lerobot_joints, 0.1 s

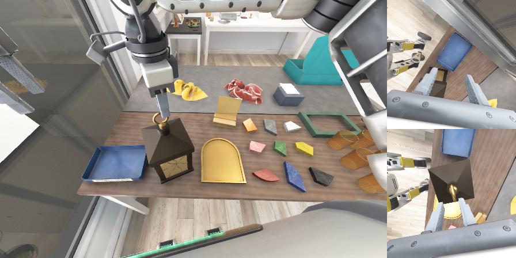R joints 111 14 -93 98 -70 89 -19, 376 11 1123, 0 0 -100, 98 21 0, 32. L joints 129 58 -107 107 114 -100 -30, 392 267 1181, 0 0 -100, 98 20 0, 60. Torso joints 472. Base. Head -11 50. Camera 115 -15 1340, 62 -13 -77, -20 -98 0
{"right_j1.pos": 110.7, "right_j2.pos": 13.7, "right_j3.pos": -93.0, "right_j4.pos": 97.9, "right_j5.pos": -69.8, "right_j6.pos": 89.3, "right_j7.pos": -18.5, "right_grip.pos": 29, "left_j1.pos": 128.9, "left_j2.pos": 57.8, "left_j3.pos": -106.7, "left_j4.pos": 106.7, "left_j5.pos": 114.0, "left_j6.pos": -100.2, "left_j7.pos": -30.5, "left_grip.pos": 55, "t1.pos": 471.8, "forward.pos": 0.0, "left.pos": 0.0, "turn_left.pos": 0.0, "pan.pos": -11.5, "tilt.pos": 50.4}

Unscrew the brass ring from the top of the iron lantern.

{"right_j1.pos": 110.3, "right_j2.pos": 13.5, "right_j3.pos": -93.1, "right_j4.pos": 97.9, "right_j5.pos": -70.2, "right_j6.pos": 88.7, "right_j7.pos": -18.2, "right_grip.pos": 29, "left_j1.pos": 128.9, "left_j2.pos": 57.8, "left_j3.pos": -106.7, "left_j4.pos": 106.7, "left_j5.pos": 114.0, "left_j6.pos": -100.2, "left_j7.pos": -30.5, "left_grip.pos": 55, "t1.pos": 471.9, "forward.pos": 0.0, "left.pos": 0.0, "turn_left.pos": 0.0, "pan.pos": -11.5, "tilt.pos": 50.4}
